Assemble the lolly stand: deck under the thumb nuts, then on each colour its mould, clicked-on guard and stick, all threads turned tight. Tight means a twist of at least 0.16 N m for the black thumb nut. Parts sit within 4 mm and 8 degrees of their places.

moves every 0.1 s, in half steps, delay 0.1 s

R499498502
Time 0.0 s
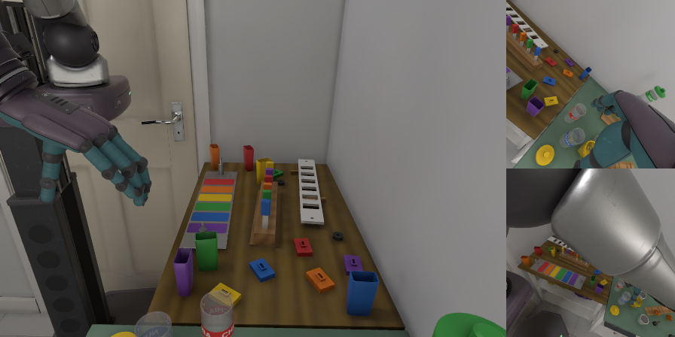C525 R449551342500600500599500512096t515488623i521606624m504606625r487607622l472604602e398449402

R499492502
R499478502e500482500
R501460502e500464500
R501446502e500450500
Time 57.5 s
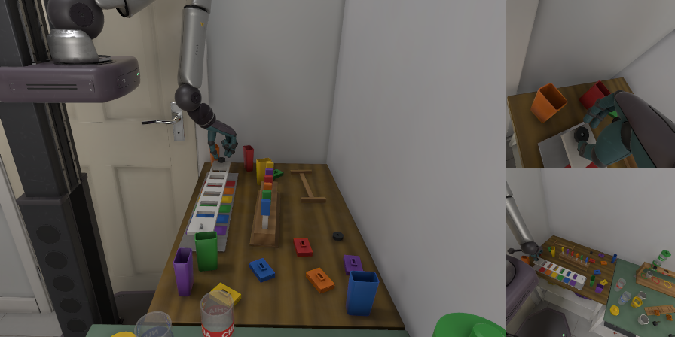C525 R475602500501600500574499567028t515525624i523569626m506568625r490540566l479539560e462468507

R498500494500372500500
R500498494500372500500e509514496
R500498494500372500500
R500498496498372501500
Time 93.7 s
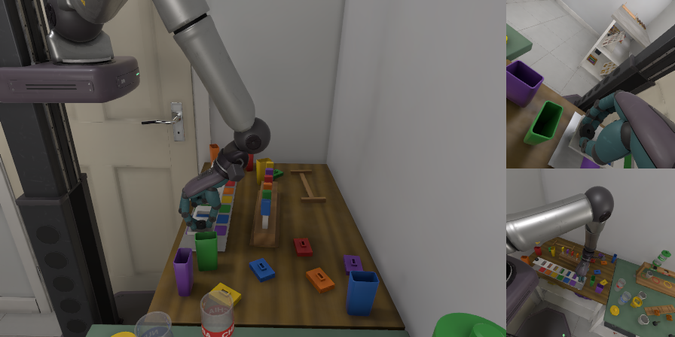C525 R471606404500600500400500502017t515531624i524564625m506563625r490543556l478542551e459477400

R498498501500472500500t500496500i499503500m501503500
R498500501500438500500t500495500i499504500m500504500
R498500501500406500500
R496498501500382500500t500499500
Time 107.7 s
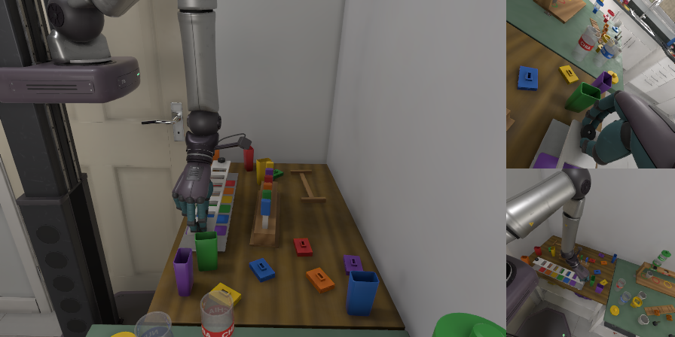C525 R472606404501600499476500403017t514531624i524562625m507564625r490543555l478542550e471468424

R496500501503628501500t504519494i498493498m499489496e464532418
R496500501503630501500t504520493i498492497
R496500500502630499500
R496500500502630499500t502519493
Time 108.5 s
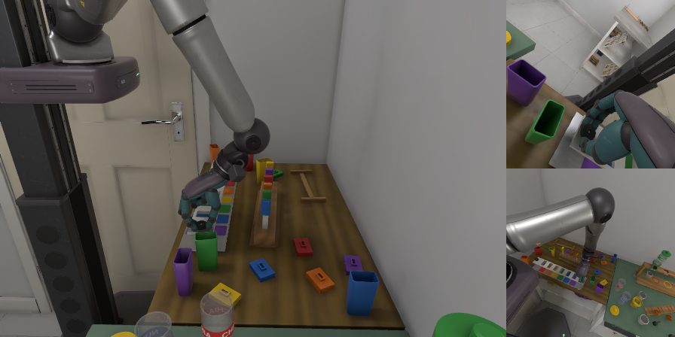C525 R471606404500600500400500501017t515531624i524562625m506564625r490543555l478542551e459477400

Rt501513496i499494498m500492497
Rt501515496i499493498m500491497
Rt500507498i499497499m500496498
R499500503500496500500t500500499i500501500m499500500
R499500503500490500500t500498500i500503500m500502500
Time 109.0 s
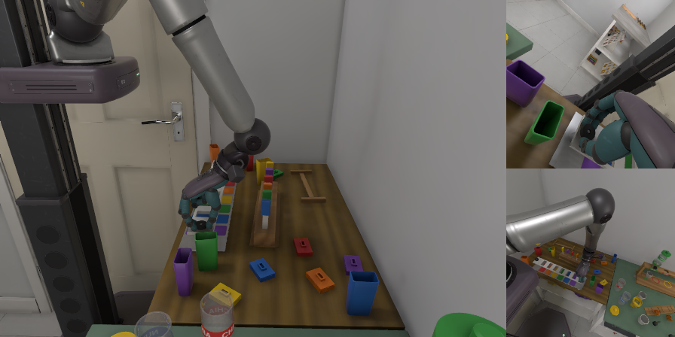C525 R472606404500600500400500501019t515530624i524564625m506565626r490543555l478542551e459478399

R497500503500480500500t500496500i500504500m500504500
R497500503500452500500m500504500
R496500501499414498500t500497500i500502500
R498498501499384498500
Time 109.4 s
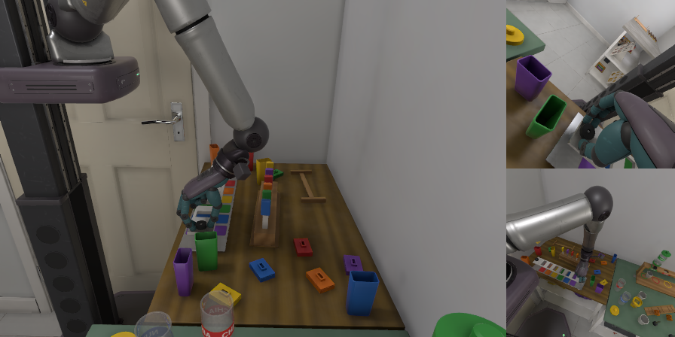C525 R471606404500600500402500482026t515527624i524567625m506568625r490543555l478542551e460477401

R499498503500372500500i500501500m500502500
R499498503498368501500
R497498503498368501500i500501500m500501500r500499501l500499501
R497498503499372498500
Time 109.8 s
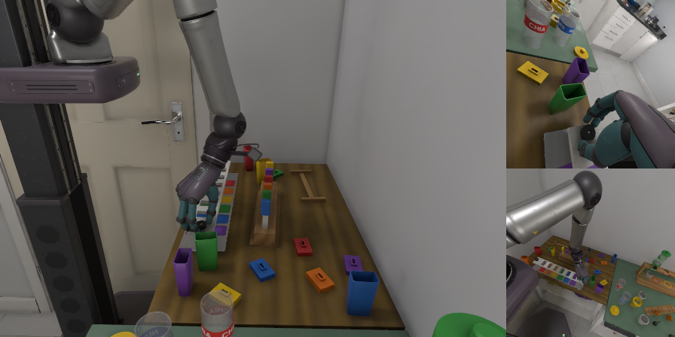C525 R472606404500600500452500412028t515526624i524568625m506570625r490543556l478542551e468469416

R497498503500382500500m500499500r500499502l500500503e528486566
R496498501500390500500r500498506l500499503
R496500501500392500500r500500505
R496500501500390500500t500499500r500499503l501498505
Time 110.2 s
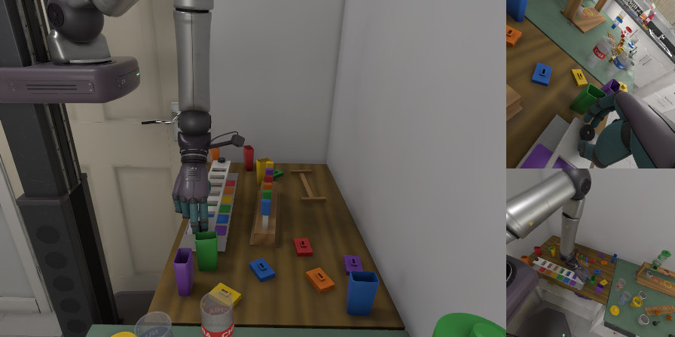C525 R471606404499600500514500401028t515526624i524569625m506569625r490541560l478541554e471468424

R496500501502388499500r500500502
R498500501501386497500r500500502l501499504
R498500501501384497500r500500502
R498500501501382497500r500500502
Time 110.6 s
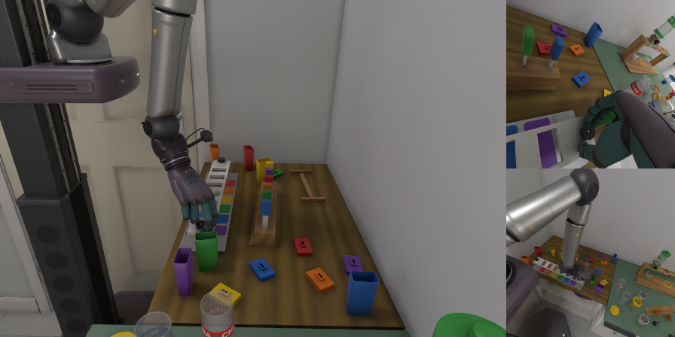C525 R471606405499600500574501433029t515525624i524569625m506569625r490541563l479539559e468469416

R499498498501380497500
R499498496501382497500r500499501
R498498494499382498500r500499501e480500476
R498498494499378498500e504508500
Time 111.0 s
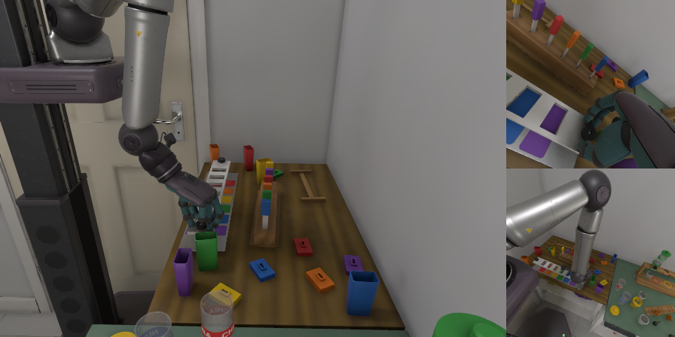C525 R471606405499600500600501500029t515525624i524569625m506569625r490541565l479539559e460469405

R499500496500372500500r500500501
R499500496503368501500
R497500497503372501500
R497498497501408502500
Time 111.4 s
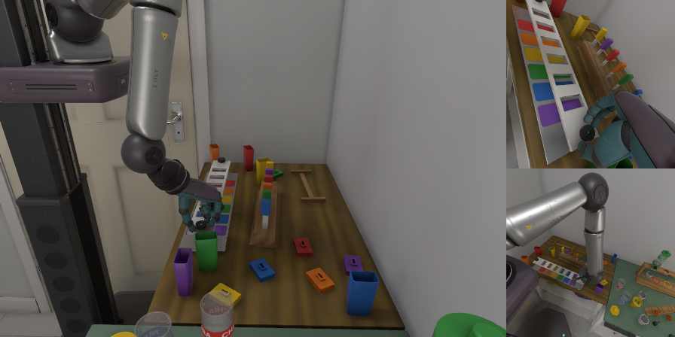C525 R471606404500600499570500571029t515525624i524569625m506569625r490540566l479539559e462471407

R497498499500452500500t500503500i500496500m500496500
Rm500495500
Rt500503500i500496500m500495500
Rt500503500i500495500m501500500
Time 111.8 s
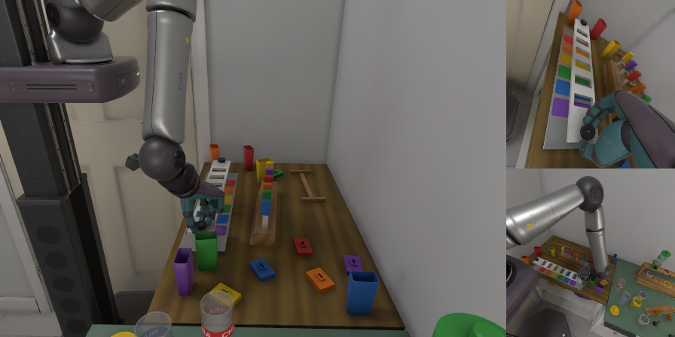C525 R471606404500600500545500589024t515527624i524566625m506566625r490540566l479539559e466474411

Ri500501500m500501500
Rt500503501i500501500
R498500501t500503501
Rt500502500i500499500m500499500
Rt500506498i499495499m500495498r500500499
Rt501514495i498491498m500491497r500500497l501500498
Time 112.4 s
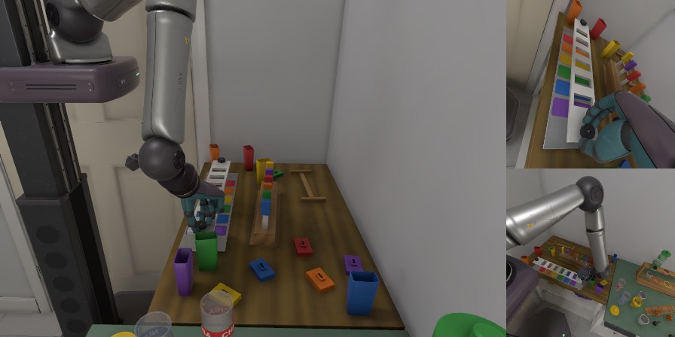C525 R471606404500600500546500589019t515531624i524565625m506565625r490540565l479539559e466474411

Rt502520493i498489497m500489496
Rm500491497r500500497l501500497
Rt502520493i499489497m499490497r500500497
R498498501500508500500l501500497
R498498501500518500500r500500497
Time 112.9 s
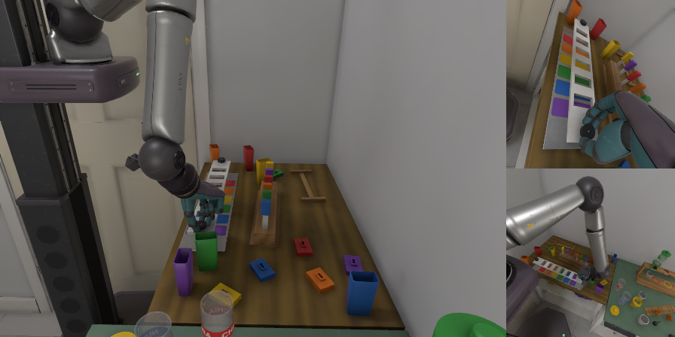C525 R471606404500600500546500589017t515532624i524563625m506564625r490540561l479539556e466474410

R499498503500552500500
R499500503500586500500r500501497l500500498
R499498503500612500500
R499498503500620500500e471480475
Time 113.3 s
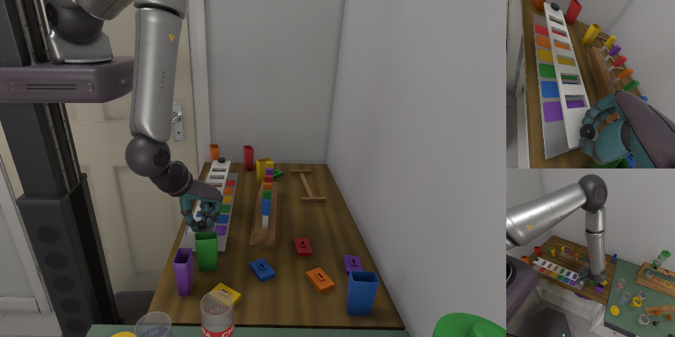C525 R471606404500600500574500567017t516531624i525563625m505563625r490540559l479539553e463472408

R499498503500622500500m500492497r500501498l500501499
R499500503498622501500
R499500503498622501500
R499498503498622501500i498491497r499501499l500501499
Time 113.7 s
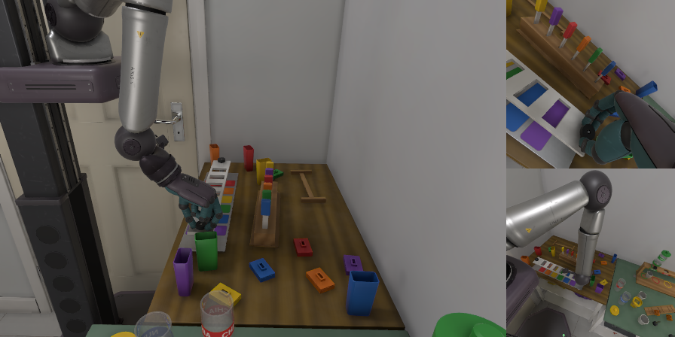C525 R471606405500600501600500497017t515531624i524562625m505563625r490541557l479540552e460469404

R499498503497620499500
R499500503497620499500
R498500501497618499500
R498498501498616501500e548492595
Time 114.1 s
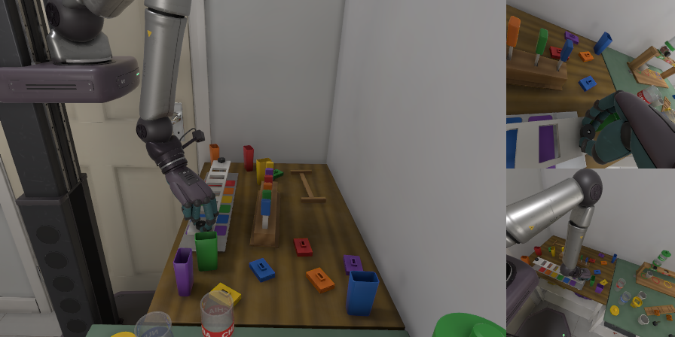C525 R471606405500600500572500430017t515531624i524563625m505563625r490542556l478541551e466470413

R500498500498610501500
R500498500498604501500
R500498500500602500500e507492529
R499498498500606500500e488498475
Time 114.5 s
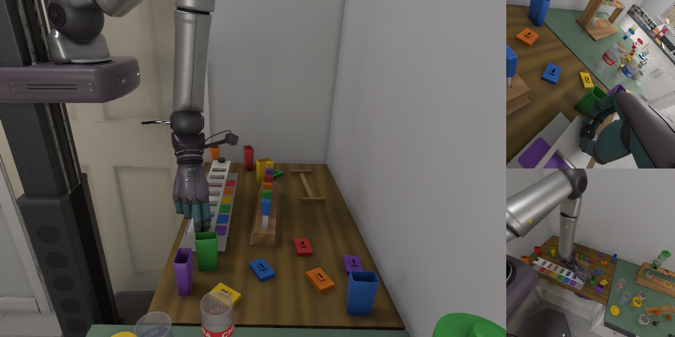C525 R471606405500600500512500401017t515531624i524563625m505563625r490542556l478541551e473468428

R497500499500602500500
R496500501501572502500
Rt506521493m500490496r500501499l500501500
hold
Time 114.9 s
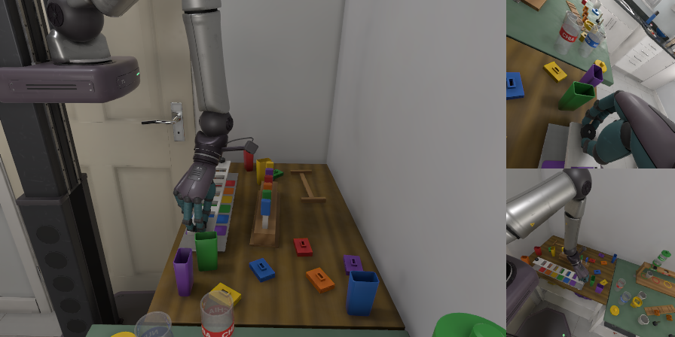C525 R472606405500600499459499409017t512532624i524563625m506564626r490542556l478541551e471468423

hold
R496498501502506499500t508520493
R496498501500532500500t509527489i497486495m499486494
R496500501500556500500t509529488m499485493
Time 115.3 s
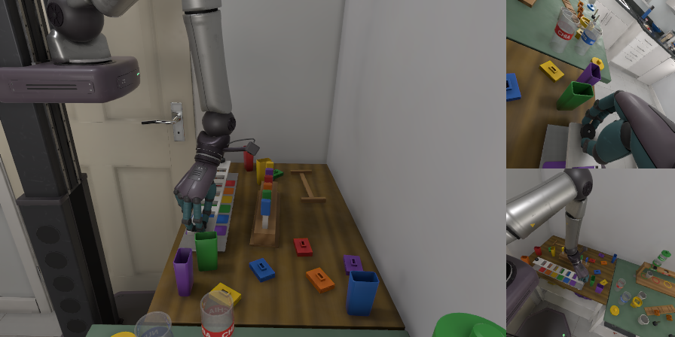C525 R472606405500600500456500410017t512532624i525563625m506564626r490543556l478542551e471468422

R496500501500550500500i497485494
R494498502502528499500
R494498502t511529488
hold
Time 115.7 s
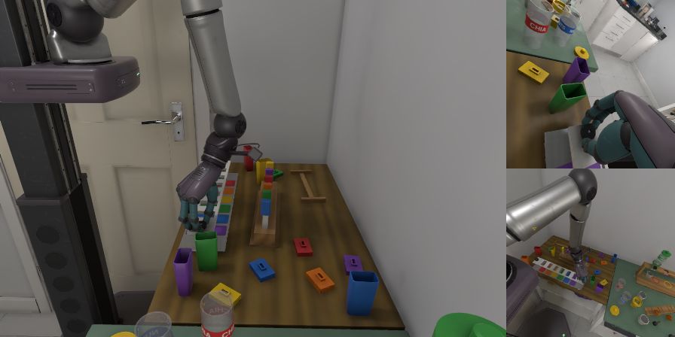C525 R472606404500600500435500424016t511532624i525562625m506564625r490543556l478542551e469470418

hold
Rt513529488i497486495
R498498501500504500500
R498498501500522500500
R500498500498542501500t512528488i497487495m500486494
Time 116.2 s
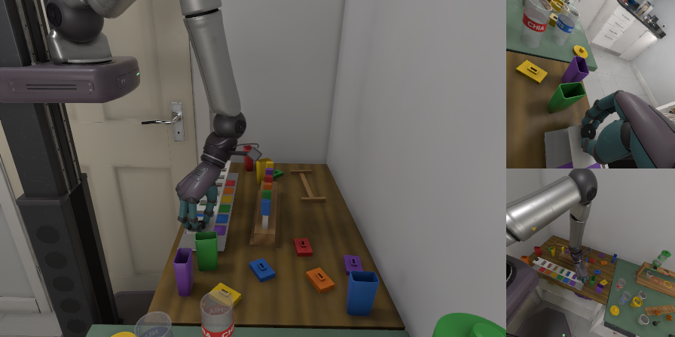C525 R471606405500600500432500427017t513532624i525562625m506565625r490543556l478542551e469470417

R498498501500540500500
hold
hold
Rt512529487i497487495m499484493
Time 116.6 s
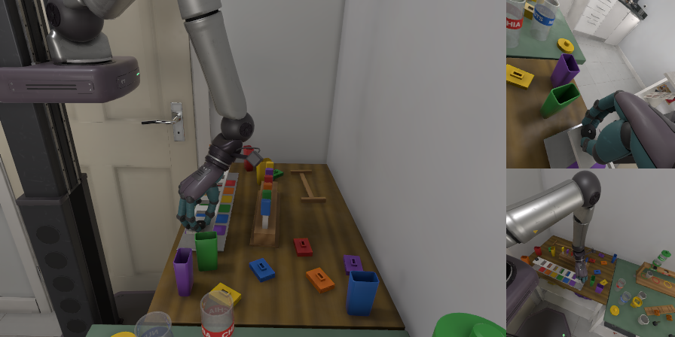C525 R471606405499600500421500439016t513532624i524562625m507565625r490543556l478542551e468471414

hold
R500498500499504498500
R500498500499522498500
R500498500499542498500t512528488m498484493
R500498500500540500500
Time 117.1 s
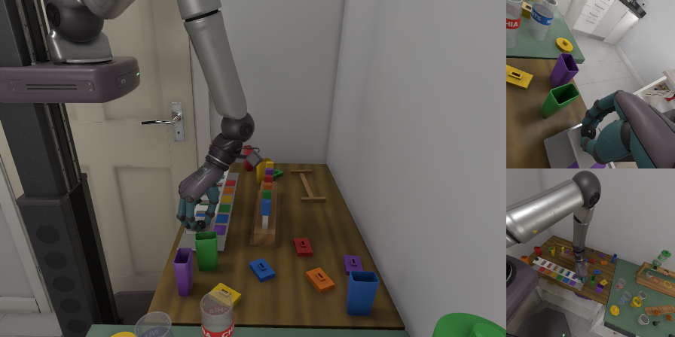C525 R471606405500600500417500445016t513533624i524562625m508565625r490543556l478542551e467472412

R498498501500524500500
R498498501
Rt515528488i497488496
hold
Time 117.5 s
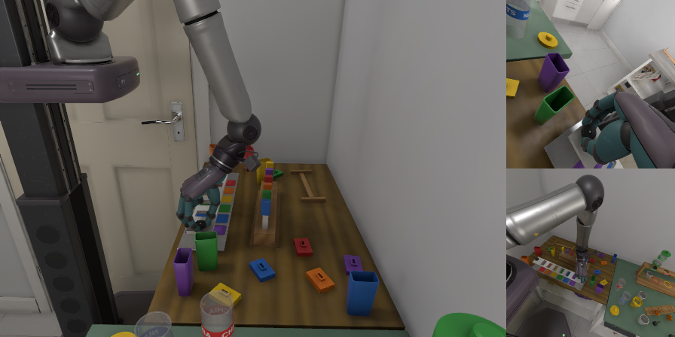C525 R471606405500600500410500457016t513533624i524561625m507565625r490543556l478542551e466473410

R498498501500504500500
R498498501500518500500
R498498501500532500500
R498498501500532500500t515527489
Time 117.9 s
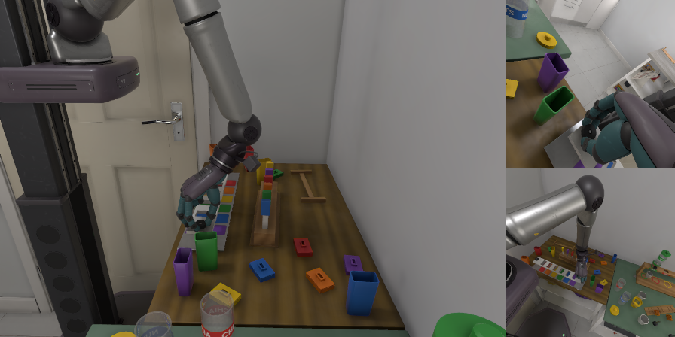C525 R471606405499600500409499459016t513533624i524562625m507565625r490543556l478542551e466473410

hold
hold
Rt515524490i498490496m499485493
hold
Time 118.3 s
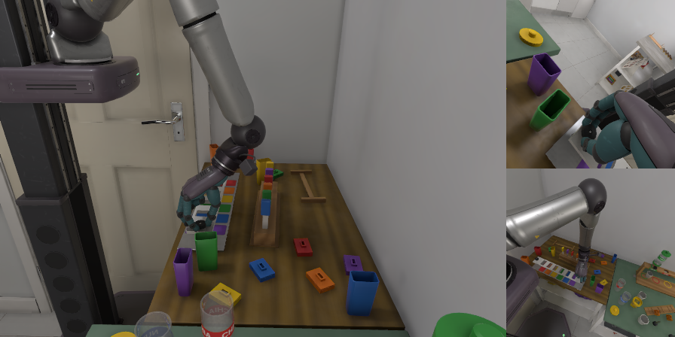C525 R471606404499600500404499471016t513533624i524561625m507566625r490543556l478542551e465474408

Rt512520493i498492497m499488495
R498498501499498498500t505508498i499497499m499495498
R498498501499492498500t500499500i500501500m500501500
R498498501500492500500t501497500i500503500m500503500
R498494501500496500500t501499500i500501500m500501500
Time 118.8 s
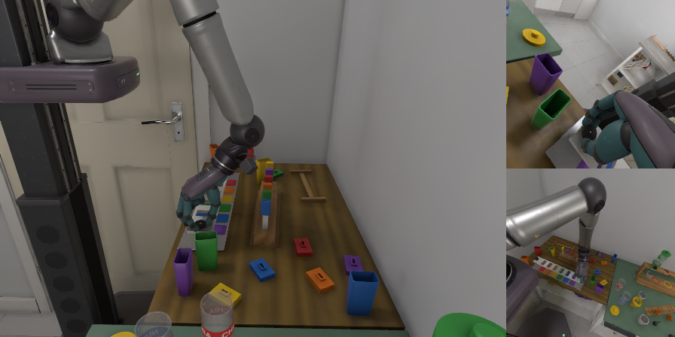C525 R472606404500600500405500468019t511531624i524562625m507567625r490543556l478542551e465474408

R498482501500504500500t501498500i500502500m500502500
R497464497500510500500t501491500i500508500m500507500r500499502l500499501
R494448472500510500500t502490500i500510500m500508500r500498504l501498503
R490438442500508500500m500503500l501498506
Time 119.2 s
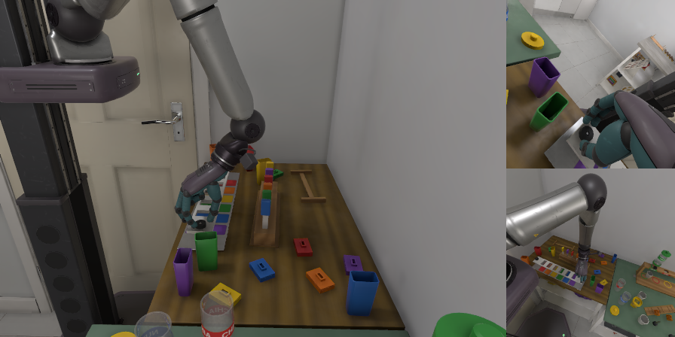C525 R471603404500600500404500471030t513525624i524568625m507573626r490542557l478541552e464472408

R485446407500512500500r500499506
R483462386500524500500
R482484378500536500500r500500504l500500502
R483502386500544500500l500500502
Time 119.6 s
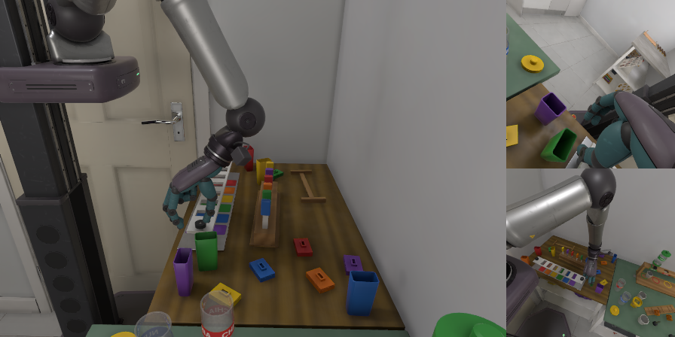C525 R469594388500600500402500481039t514520624i524574625m507574626r490541563l478540557e456465402

R485516413500538500500r500500502
R488522442500528500500
R494518472r500500501l501500501
R496508489499506498500
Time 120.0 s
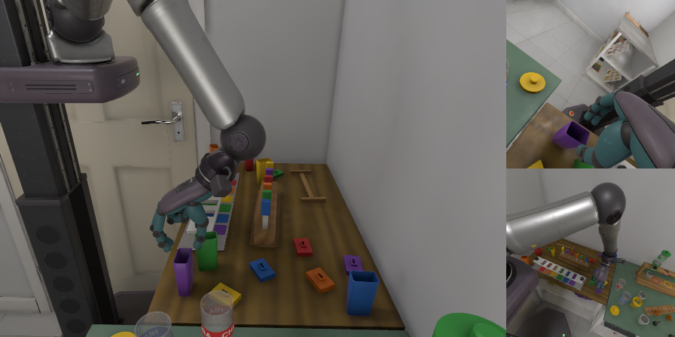C525 R467597372499600500400499502039t514520624i524574625m507574626r490541565l478539559e450472393

hold
R498498501
hold
hold
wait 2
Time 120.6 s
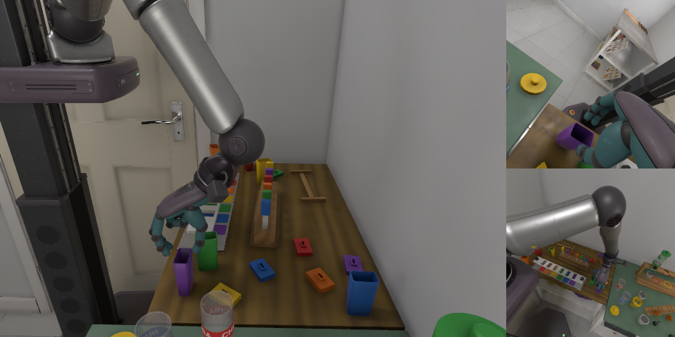C525 R467597372500600500400500504039t514520624i524574625m507574626r490541566l479539560e449473392

R500498504
hold
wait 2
R496512501
R496526501
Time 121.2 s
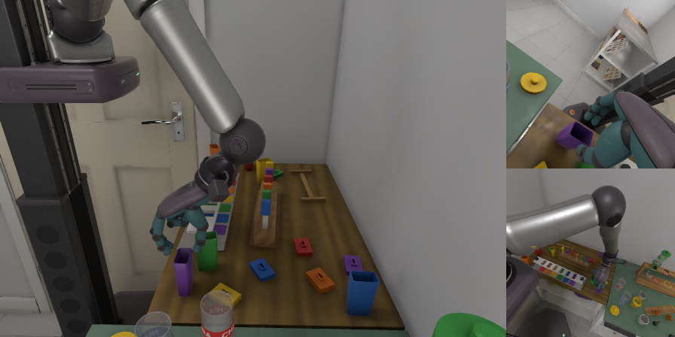C525 R468597372500600500400500504039t514520624i524574625m507574626r490541566l479539560e449473392

R496534501498498501500
R498530501
R498520501
R498510501500500500500t501505501i500495501m500494500
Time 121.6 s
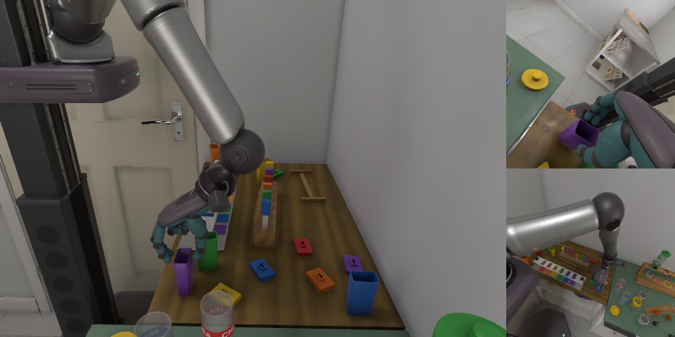C525 R467602372500600500400500503039t514520624i524574625m507574626r490541566l479539560e451477392

Rt501501500i499499500m500499499
Rt501506500i499498500m499497499r500500499l500500499
Rt500504500i500494500m500495500r500500501l500499500
Ri500496500m500496500
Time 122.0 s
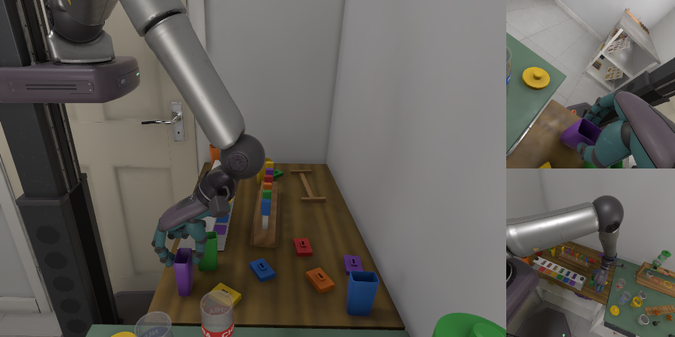C525 R467604372500600500400500503032t515524624i523571625m506570625r490541565l479539559e451479392

Rt500503500i500495500m500496500r500500501
Rt500499500
Rt500505499i500497499m500498499r500500499l500501499
Rt501511497i499495498m500496498r500500497l501501498
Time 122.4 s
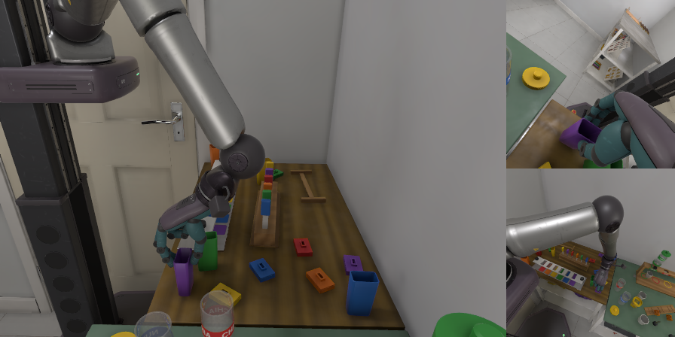C525 R467604372500600500400500503026t515526624i524566626m506566625r490541566l479538560e451479392

Rt501515496i499494498m500495498l501500497
R499496503r500500497l501500497
R499480503500496500500m500494499r500500497
R499454503500488500500r500500497l501500498
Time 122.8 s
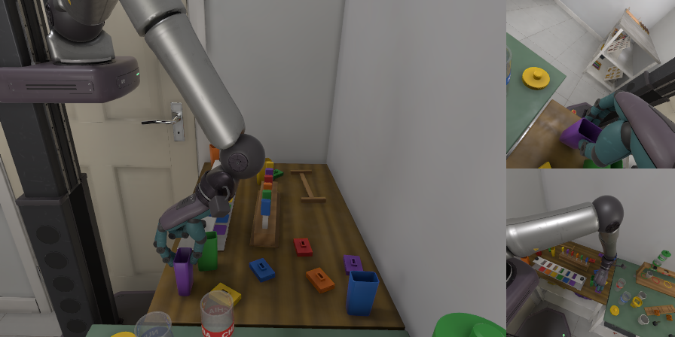C525 R467604372500600500400500503023t515528624i523566625m507566625r490540563l479539556e451478392

R498418507500470500500t501512497m499494498r500500497l500500498
R499390513500454500500l500500498
R500374528500436500500r500501497l500501498e481372557
R502372544500424500500
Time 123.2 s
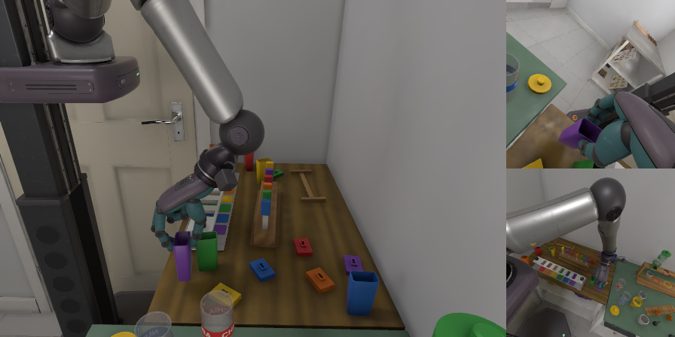C525 R467592373500600500401500488023t515528624i523566625m506566625r490540560l479539554e449467395

R504388569500418500500
R505414590500416500500r500501498l500501498
R506454609500416500500
R508490619501416502500
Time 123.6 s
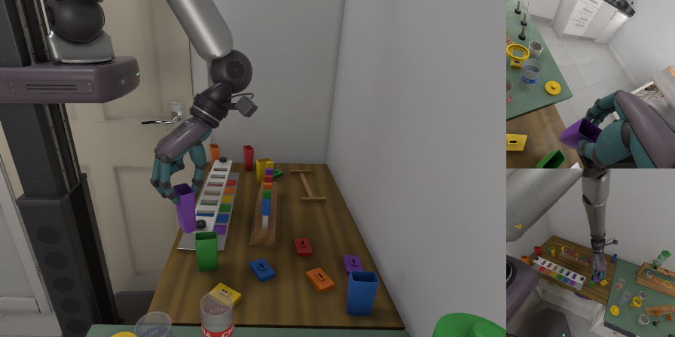C525 R469570386500600500422500437023t515528624i523566625m506565625r490542557l479541552e444441412

R508526626501416502500r499501499l500501499
R508550624500418500500
R506570616500426500500
R504578604500434500500
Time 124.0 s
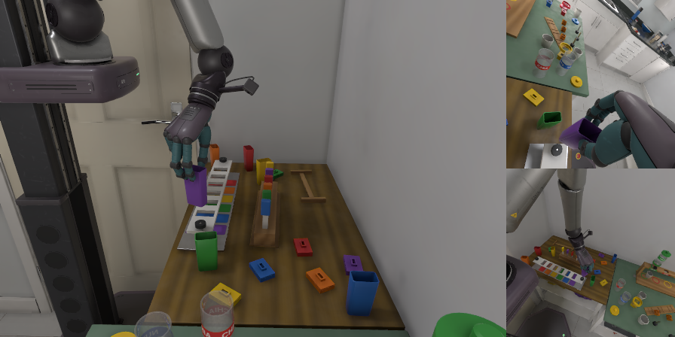C525 R470574405500600500459499409023t515528624i523566625m506565625r490542556l478542551e450440420

R503572574500452500500
R501558547502468499500
R499534520
hold
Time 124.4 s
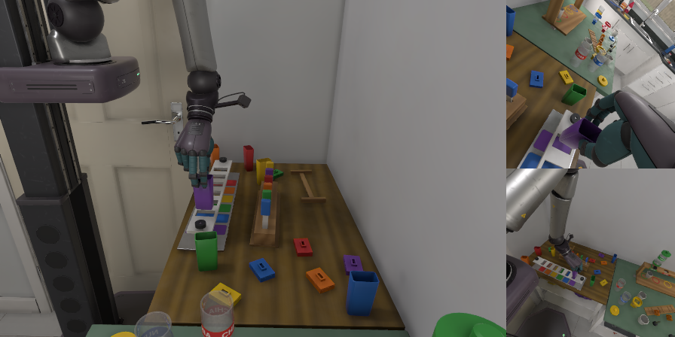C525 R471588420499600500492500400023t515528624i523566625m506565625r490542556l478542551e464452427

hold
hold
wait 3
R499500496
hold
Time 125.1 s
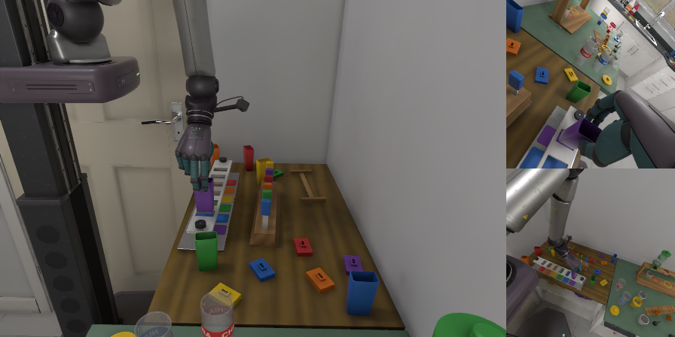C525 R471589421500600500493500400023t515528624i523566625m506565625r490542556l478542551e464452427

hold
hold
R498502501498498501500
R498506501499496503500
